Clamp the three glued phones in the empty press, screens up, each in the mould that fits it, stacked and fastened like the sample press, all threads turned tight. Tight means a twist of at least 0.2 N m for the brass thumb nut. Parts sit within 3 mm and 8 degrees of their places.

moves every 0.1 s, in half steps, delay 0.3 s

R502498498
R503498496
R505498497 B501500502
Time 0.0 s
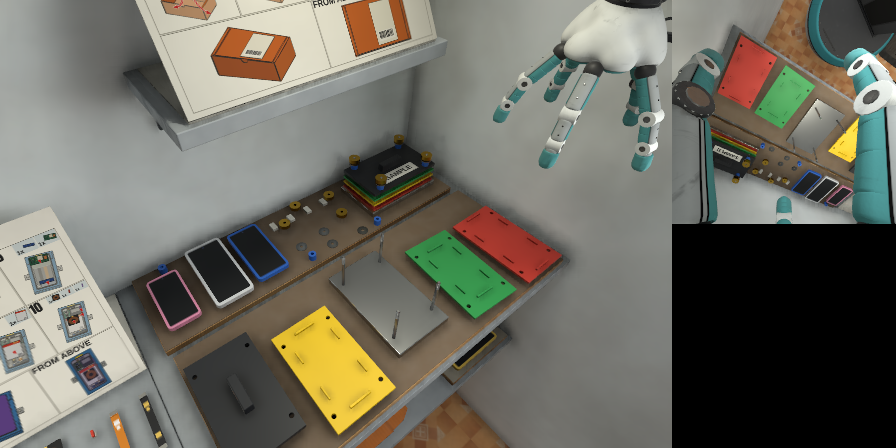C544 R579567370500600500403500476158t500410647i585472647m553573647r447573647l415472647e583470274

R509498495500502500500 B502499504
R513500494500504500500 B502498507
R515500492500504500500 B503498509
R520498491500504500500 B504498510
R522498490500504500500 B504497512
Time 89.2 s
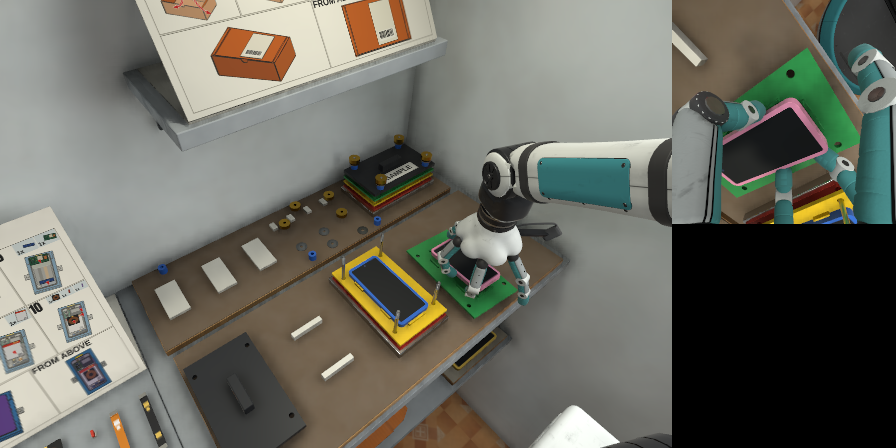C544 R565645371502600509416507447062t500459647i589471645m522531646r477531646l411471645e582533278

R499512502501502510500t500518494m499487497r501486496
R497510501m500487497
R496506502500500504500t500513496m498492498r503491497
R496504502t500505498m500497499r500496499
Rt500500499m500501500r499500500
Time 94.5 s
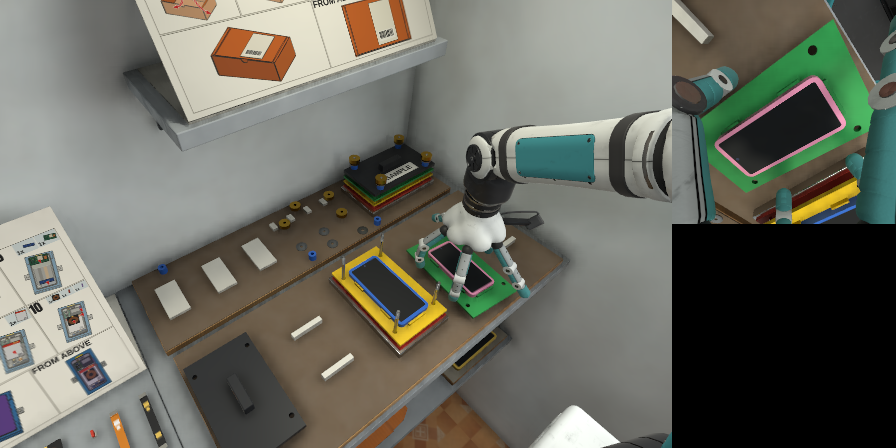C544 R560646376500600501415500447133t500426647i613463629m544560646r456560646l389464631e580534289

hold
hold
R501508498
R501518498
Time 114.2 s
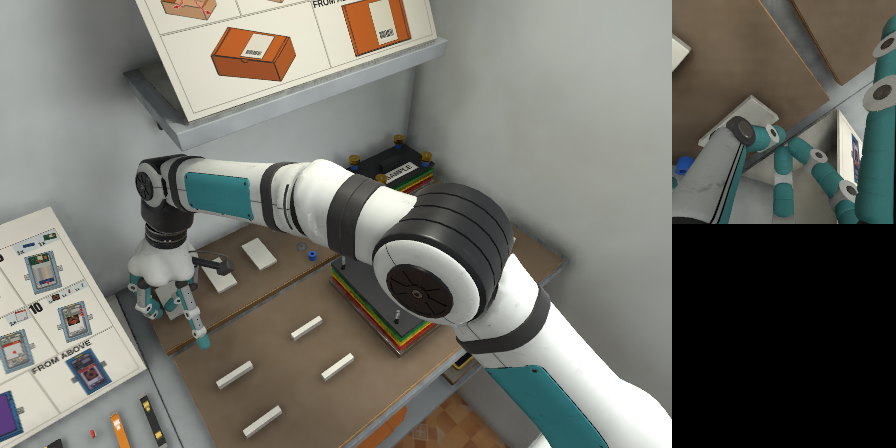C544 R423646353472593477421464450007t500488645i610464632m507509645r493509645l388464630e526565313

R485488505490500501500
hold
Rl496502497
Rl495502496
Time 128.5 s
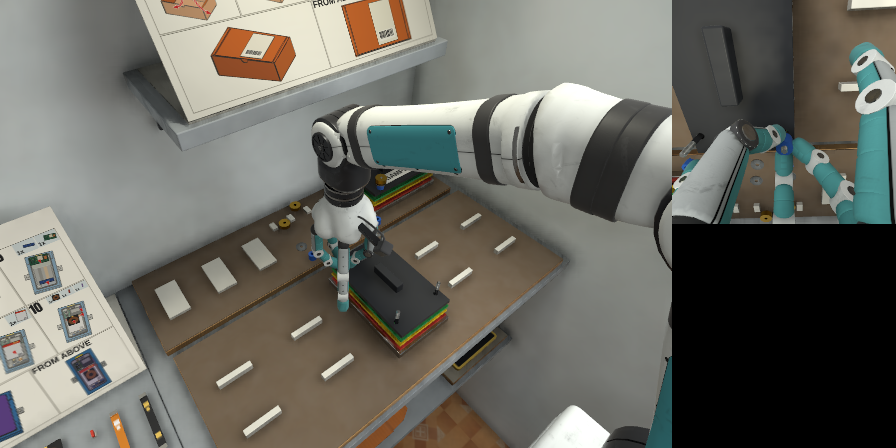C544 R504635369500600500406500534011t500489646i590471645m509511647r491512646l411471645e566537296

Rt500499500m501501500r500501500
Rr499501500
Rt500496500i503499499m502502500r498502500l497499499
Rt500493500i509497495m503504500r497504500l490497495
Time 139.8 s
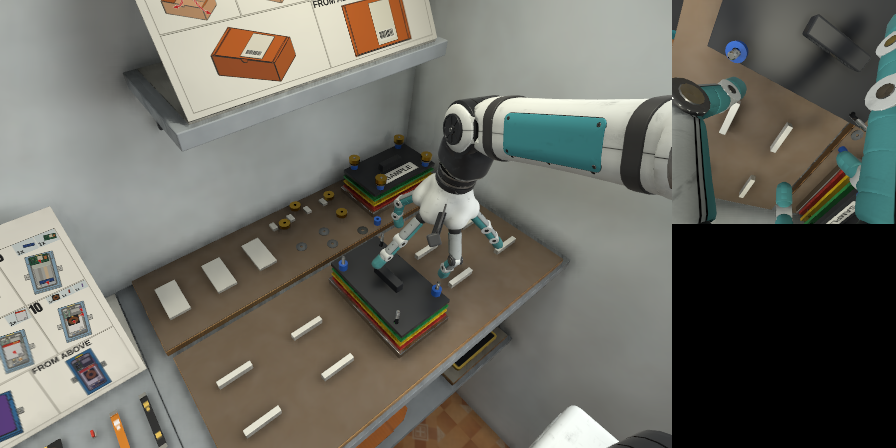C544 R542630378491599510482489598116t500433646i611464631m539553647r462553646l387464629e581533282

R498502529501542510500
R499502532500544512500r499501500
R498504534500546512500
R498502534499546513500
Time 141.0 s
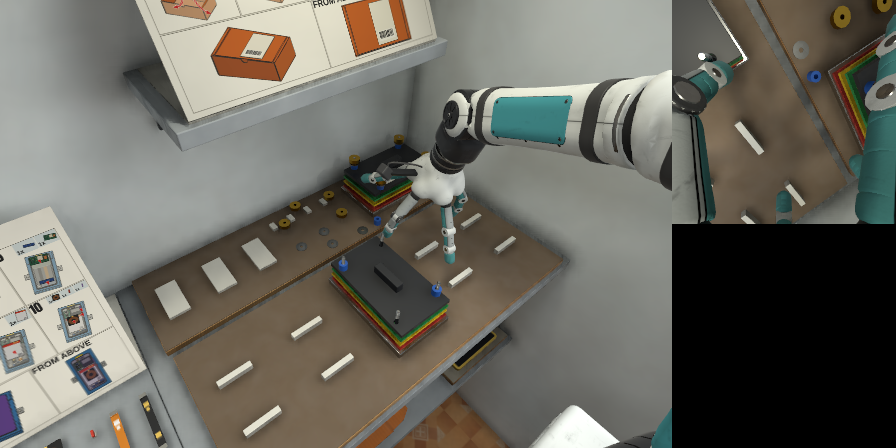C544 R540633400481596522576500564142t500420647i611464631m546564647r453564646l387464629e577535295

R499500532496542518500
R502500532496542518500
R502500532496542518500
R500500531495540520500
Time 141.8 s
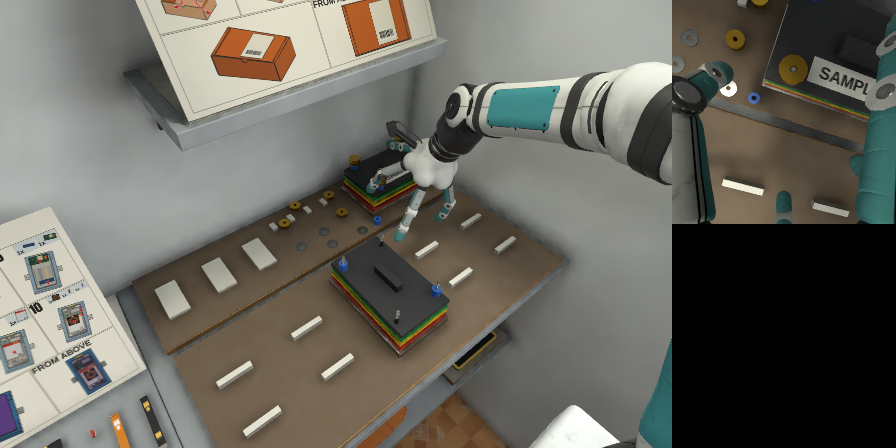C544 R538633415473591531596527504142t500420647i611464631m546564647r453564646l387464629e576538304

R504508535491542518500
R503510537490542517500
R503512537490544517500
R505512538491544515500
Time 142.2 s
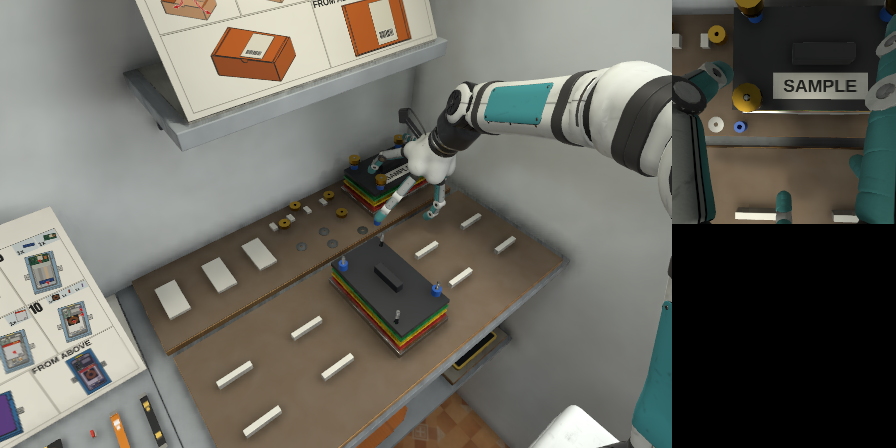C544 R539634423471589534588539473142t500420647i611464631m546564647r453564647l387464629e576540309

R504510535491540515500
R503510533492536514500
R504506521495526509500
R502502508498512503500
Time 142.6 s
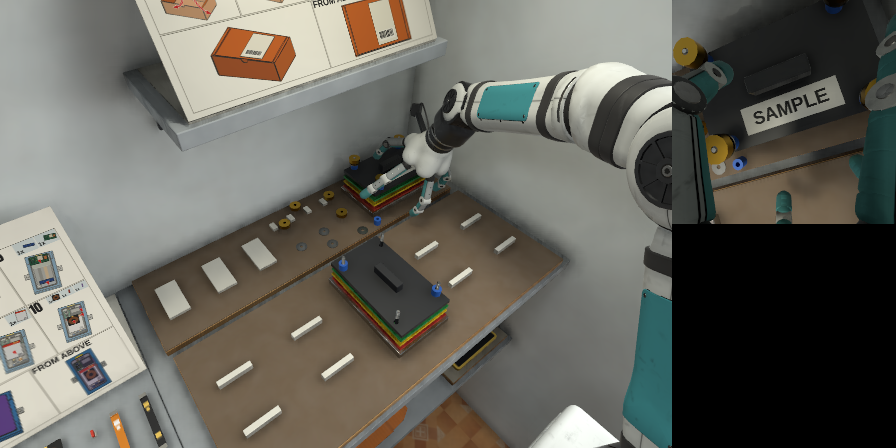C544 R539637431471589536569545443142t500420647i611464631m546564647r453564647l387464629e575543316

hold
hold
hold
R500498500
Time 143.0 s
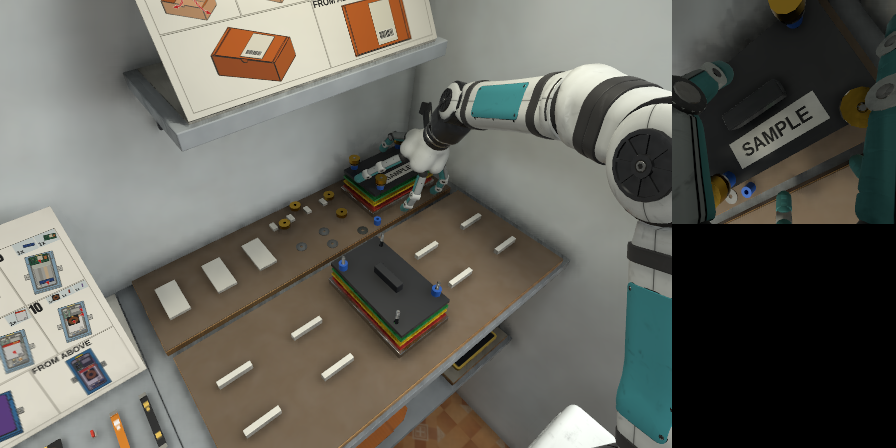C544 R539639437472589537553546429142t500420647i611464631m546564647r453564647l387464629e574545320

R493502507497500498500
R488508516491500495500
R481512523489500491500
R480512525487500490500
R482514522486500489500
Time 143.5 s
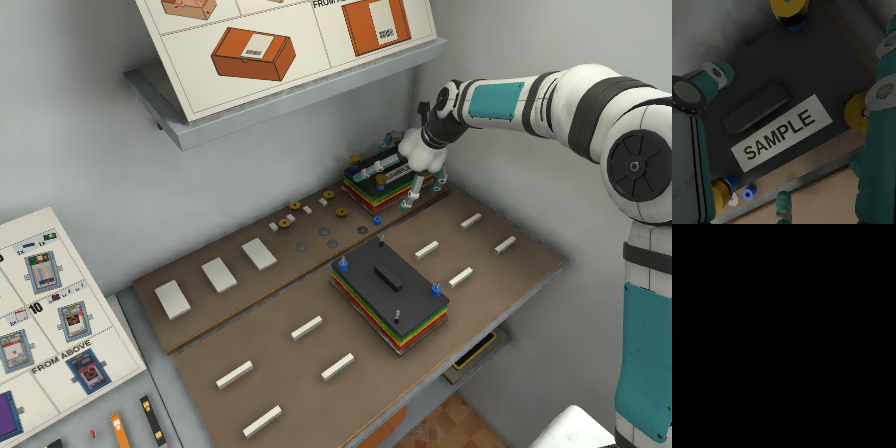C544 R538640438473590536554544428142t500420647i611464631m546564647r453564646l387464629e574546321

R488514516482500487500
R492514509482500487500
R494512506486500489500
R499506502491500492500
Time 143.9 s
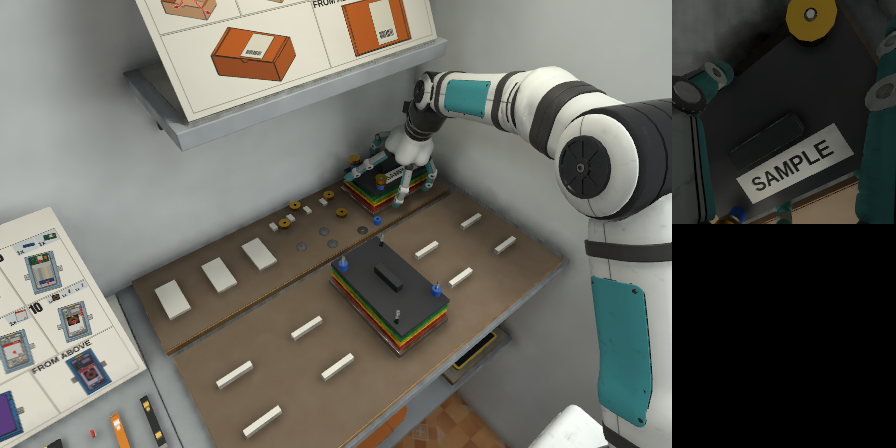C544 R535643443481595526557532424142t500420647i611464631m546564647r453564647l387464629e570553330

hold
hold
Rt500503500m499499500r501498500
Rt500506500m497496500r503496500
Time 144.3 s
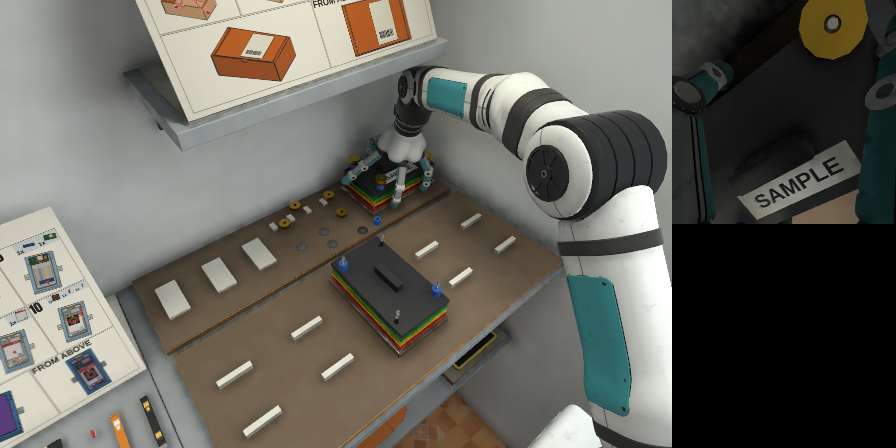C544 R534646444488598516559520422142t500420647i611464631m546564647r453564646l387464629e566560337

Rr503496500
Rm497496500r503496500
Rt500502500m497496500r503496500
Rm497496500r503496500
Rm497496500r503496500
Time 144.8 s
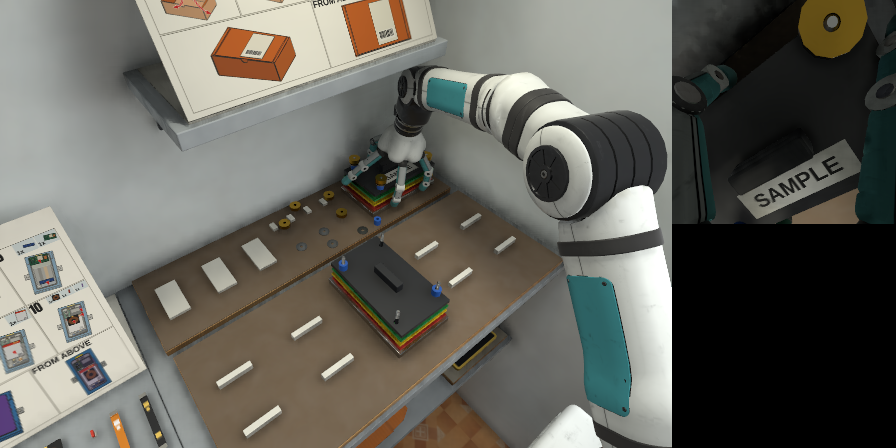C544 R534646444488598517559520422133t500426647i611464631m544560647r456560646l387464629e566560337

Rt500497500m497496500r503496500
Rm500499500r503495500
Rt500508501i501500499m497495501r504495501l501500501
Rt500525500i499500501m489484500r512484500l504501504
Rt500539496i496501504m481473497r519474497l506502505
Rt500540495i494502505m479470495r520470495l506502505
Ri493502506m481470495r518469495l506502505
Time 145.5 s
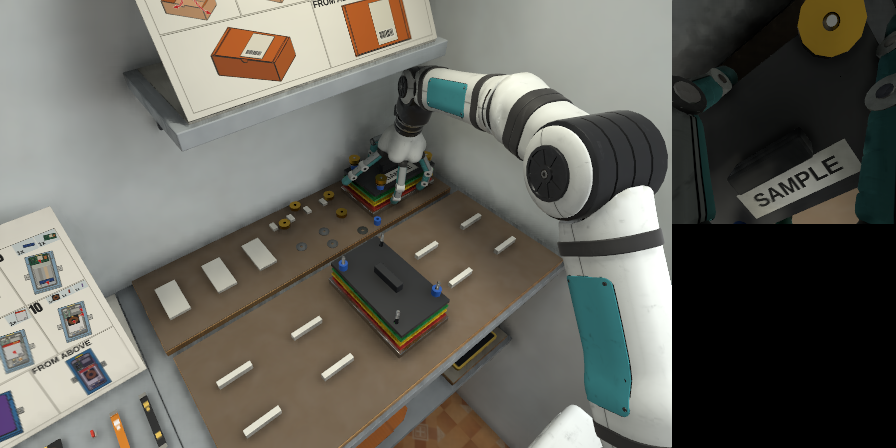C544 R534646444488598517559520422124t500426647i611464631m540555647r460555646l388464630e566560337

R502500497m484469495r516468495l506502505
Ri494502505
R503502495i492502506m486469495r515468495
hold
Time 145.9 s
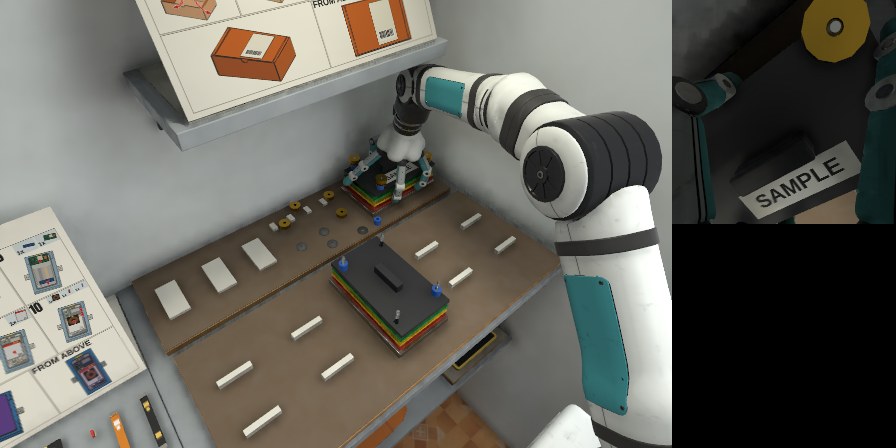C544 R534645444489598516559519422118t500430646i608465633m535555647r465555647l391465633e566560338

Rm487468495r514467495
hold
R505500496
R514492497502498504500i494501505m488468496r513467495
R524486499
R537482501503496502500m490468496r512467495
R547480503t500539495i492502506m485472495r517472495
R553480505504496505500
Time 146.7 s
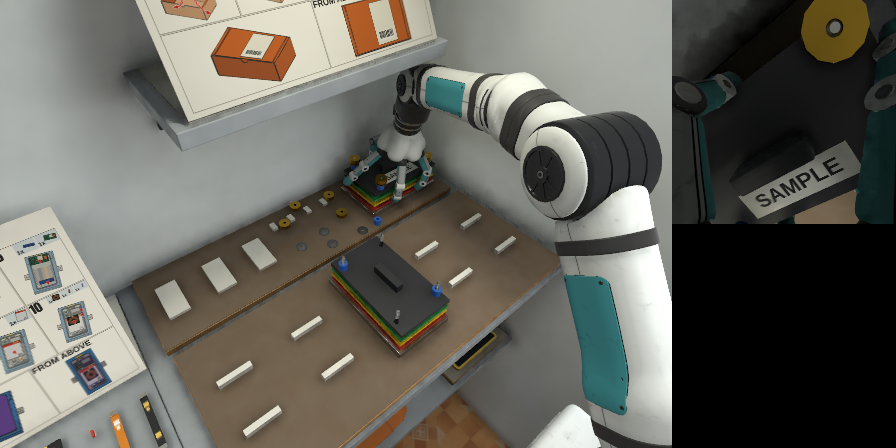C544 R534645444489598515559519422118t500430646i608466634m535555647r464554647l391465633e566560338

R550482507506496506500
R545486507506496506500
R542486507507496504500
R534486507
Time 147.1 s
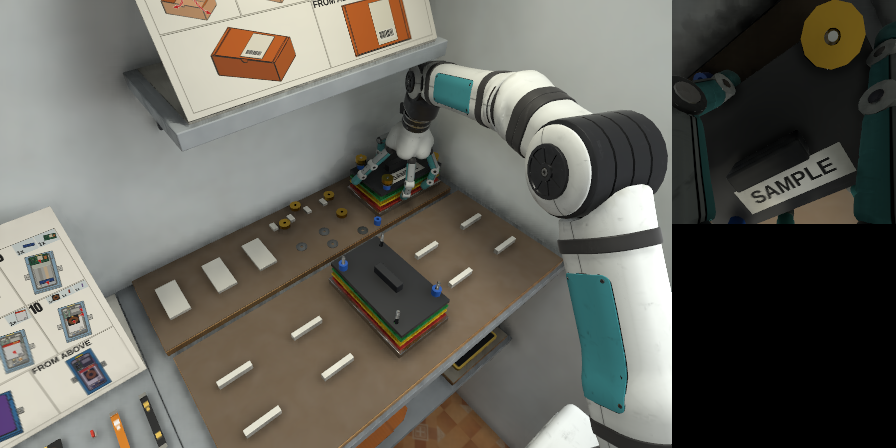C544 R540644444489598514562517424113t500428646i604468637m526555646r467551647l391465632e569560338

hold
hold
hold
R519488507
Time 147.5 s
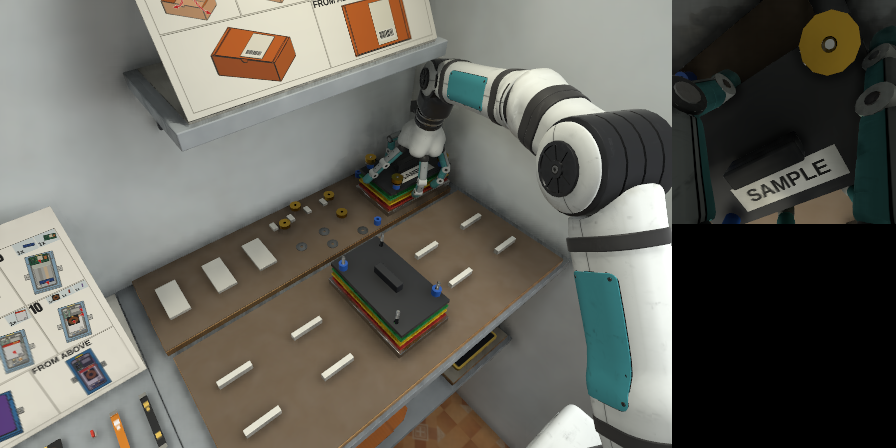C544 R545644445489598514563518424113t500428646i603469638m524555646r467551647l390464632e571560338

R520488510
R520486510m496471497r515475496l506502505
hold
R518488509
hold
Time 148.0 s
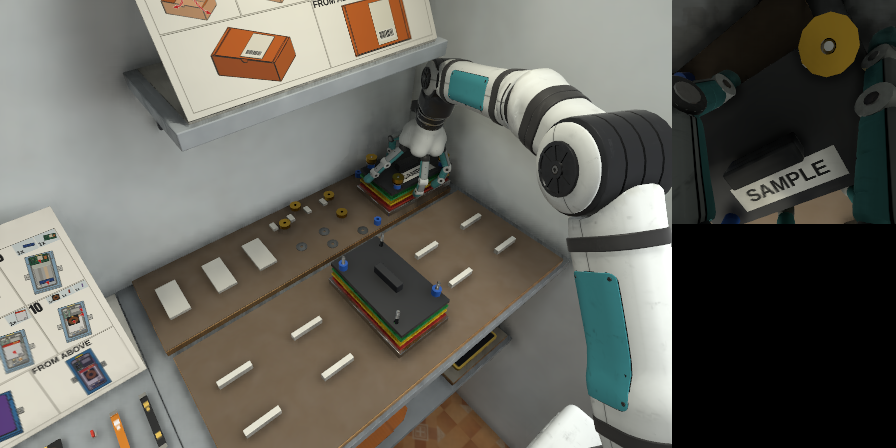C544 R545644445489598513563518424112t500428646i602469639m523556646r467551647l390464632e571560339

hold
R511492505
R507498500t500529499i501498499m493479498r511481498l504501504
R502502497t500510501i499500500m499493500r504493500l501500501
R499506494t500499500i500501500m500501500r499500500l501500500
Ri499501501r499500500l499500499
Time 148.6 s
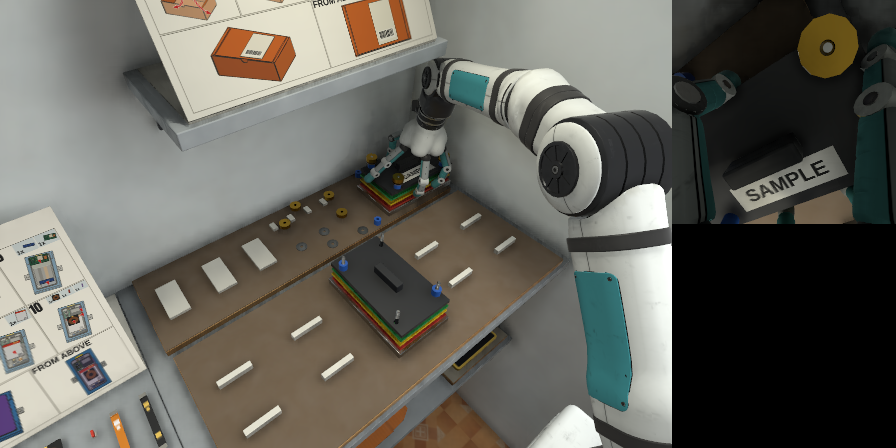C544 R545644445488598514563518425112t500429646i602469639m522556646r467551647l390464632e571560339

Rt500501500i503499498m501501500r498501500l499500499
R501504498t500501500
Rt500499500i498500501m503502500r497502500l498500499
Rt500497500i501499499m509505500r493506500
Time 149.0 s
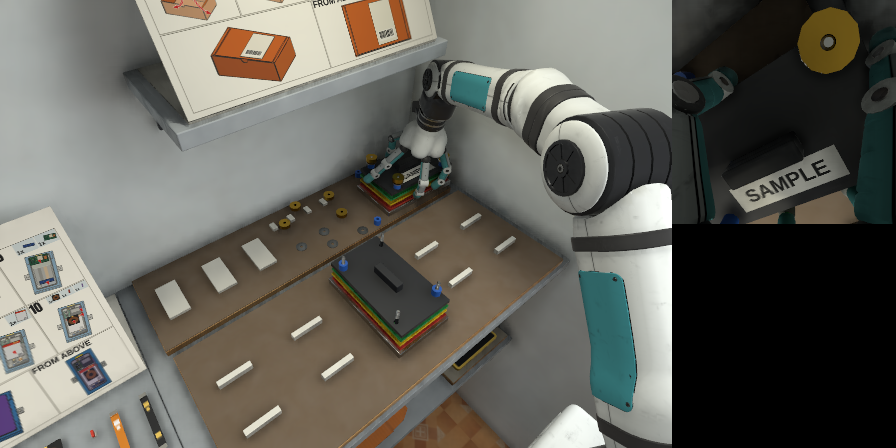C544 R545644445487598515563520425116t500425646i603469638m522557646r467552647l389463631e571559338

Rt500495500i505497496m516509500r490509500
Rt500492500i507496493m517507500r491509500
Rt500495501i506496494m514503500r494506500
Rt500499501i503498497m509500500
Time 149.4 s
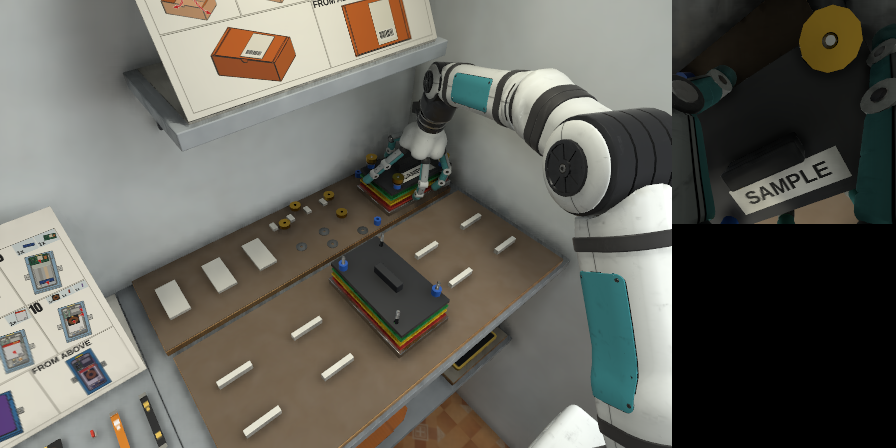C544 R545645445487598516563521425122t500423646i604468637m526560646r463555647l388463630e571559338

Rt500503501i505498495m505499500
Rt500504500i504499496
R499496497
Ri504499496r499500500
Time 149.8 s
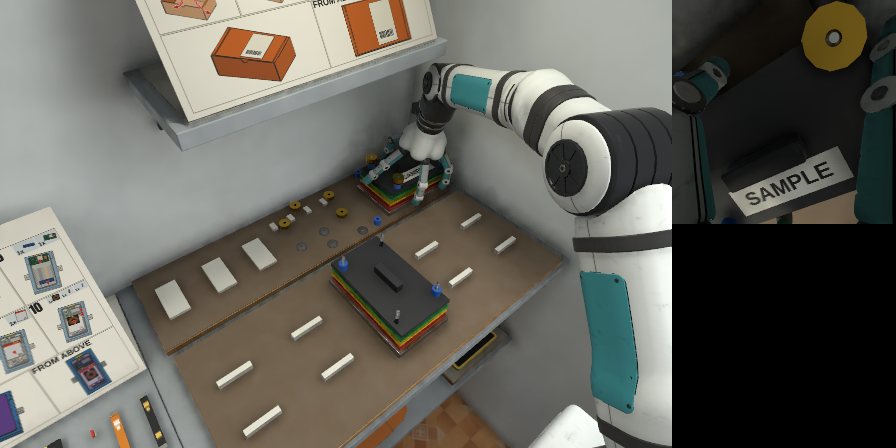C544 R545645445487598516563521425144t500417647i609464633m544565647r454564647l387463629e571559337

Ri504499496
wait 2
R501490491511508509500
R502482482520514517500
R513476468523512519500
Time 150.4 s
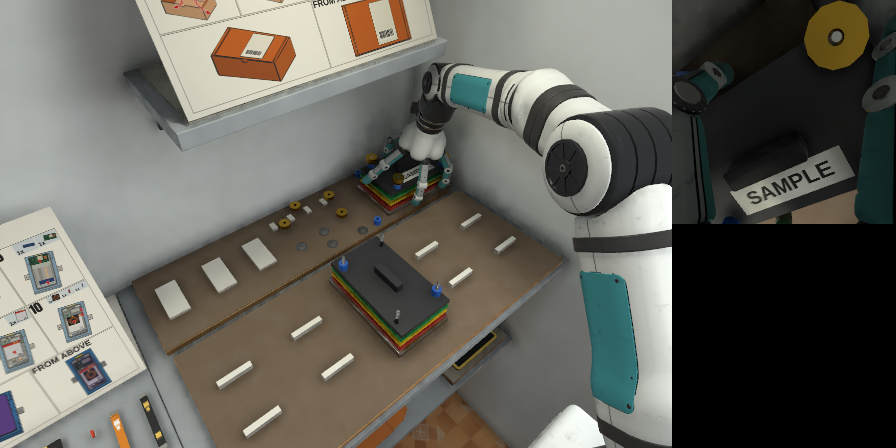C544 R545645445487598516563521425142t500421647i610465632m546564647r453564647l387463629e571558337

R522476460523506516500t500502500i503499497m499498500r501499500
R522478460521496508500t500505500m497495500r503497500
R514482466516486501500t500508500m495493500r505494500
R501488475511476490500t500510500m494492500r506492500
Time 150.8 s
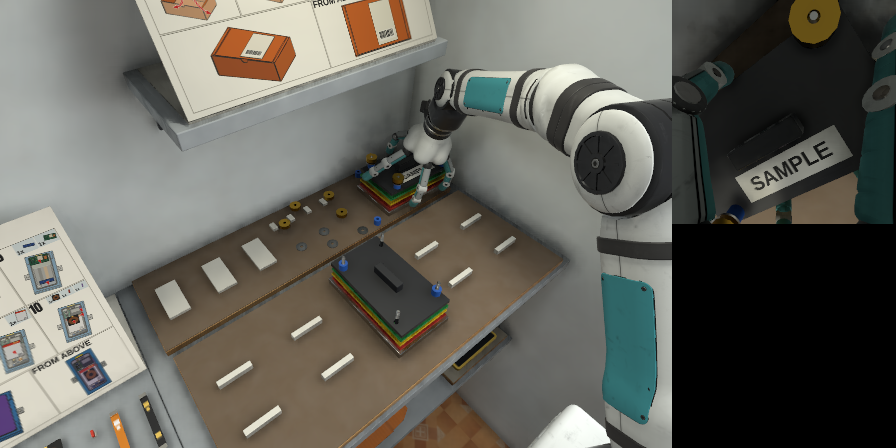C544 R545642442479593529555535424142t500421647i610465632m546564647r453564647l387463629e574550328

R494490480509468482500t500508500m494491500r506491500
R490492482506466478500t500506500m494491500r507491500
R489490484506466478500t500505500m493490500r507491500
R489490484505466480500t500505500m493490500r507491500
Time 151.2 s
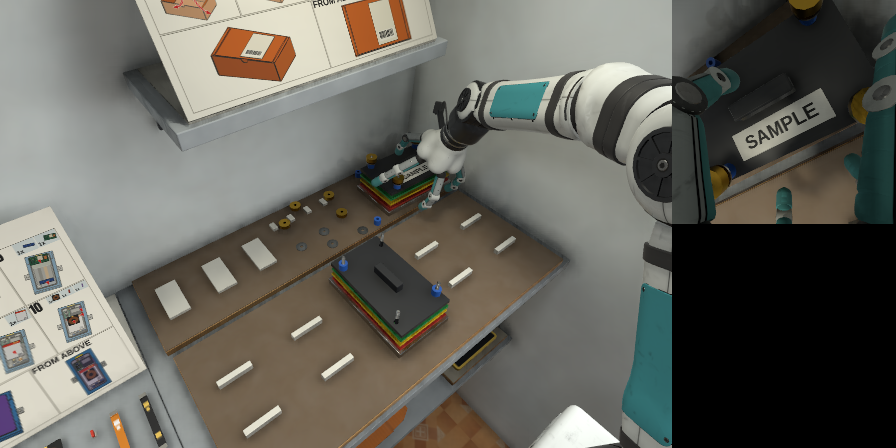C544 R548638435475589538561545435127t500429647i610465632m542558647r458558647l387463629e577544318

R489490484505464480500t500507500m493490500r507491500
R489490484505464480500t500508500m493491500r507490500
R491490485505464480500t500508500m493491500r507490500
R489492484504464482500t500508500m493490500r507490500
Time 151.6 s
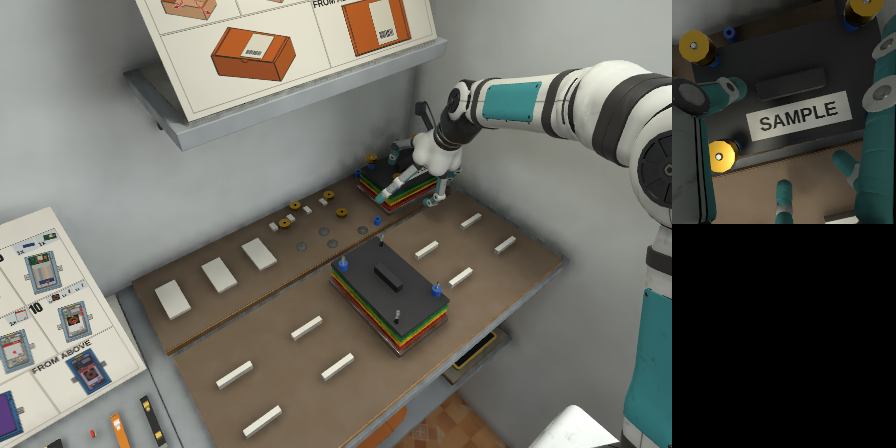C544 R545637431480591537584535459101t500437647i610465632m533545647r467546647l387463629e575542315

R489492484503464483500t500509500m493490500r507490500
R488492485503464483500t500510500m493490500r507490500
R488490485503464483500t500511500m493491500r507490500
R488490485505464484500t500501500m493490500r507490500
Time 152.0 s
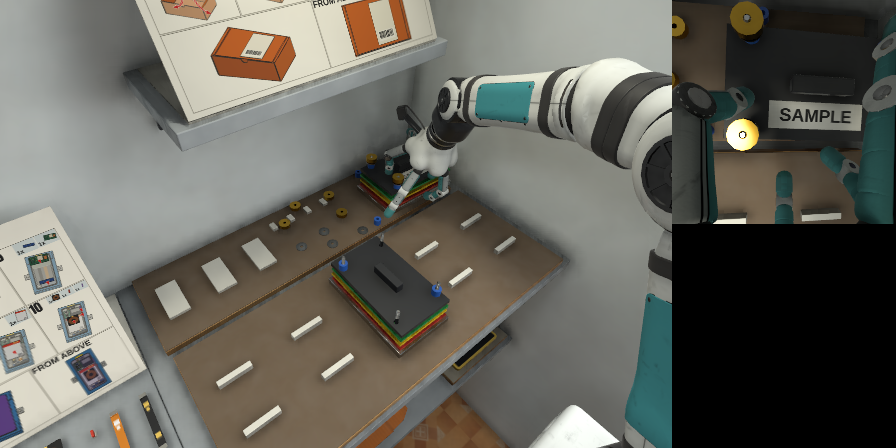C544 R543635428483592536595524482079t500446647i610464632m526536647r474537647l387463629e574541313

R488490485505462484500t500497500m493490500r507490500
R487492487502462485500t500502499m499498499r502498499
R485492486502462485500t500509499i502499498m499499498r501498498l502501502
R485492486504462486500t500501500i503499497m499498500r501498500l499500500
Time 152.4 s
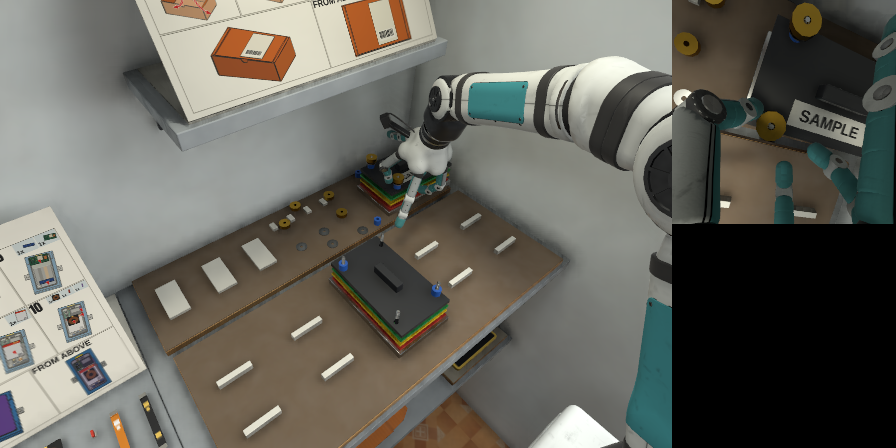C544 R540634425486593534599512510054t500457647i610464632m518525647r482525647l387463629e573541311

R486490484504462486500t500501501m498497501r502497501
R488490485504462486500t500502501r502497501
R486490484503462488500t500508500m500500499r502497500
R484492483503464488500t500510500m501497499
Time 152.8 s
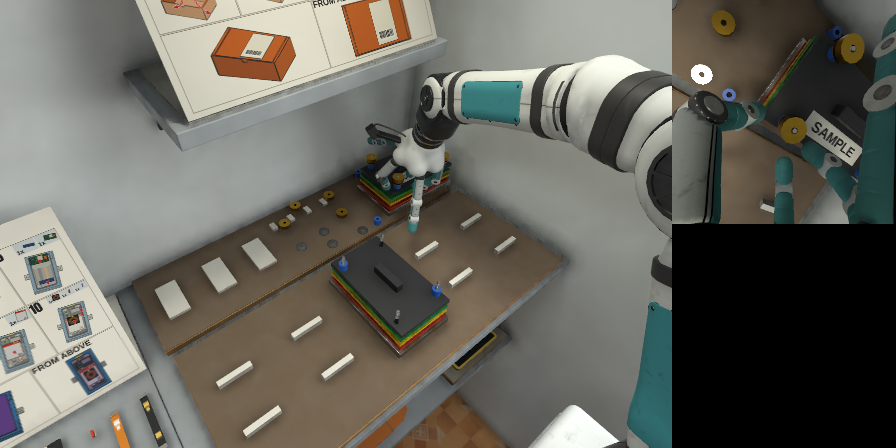C544 R537632423487594533593500538045t500460646i610464632m515520646r485521646l388464630e573540310

R483496482503464488500t500511499
R482494480502462489500t500511500m502491498
R480496479500460488500t500511500
R480498476500460488500t500500499i502499498m503480496r502497499l500500499
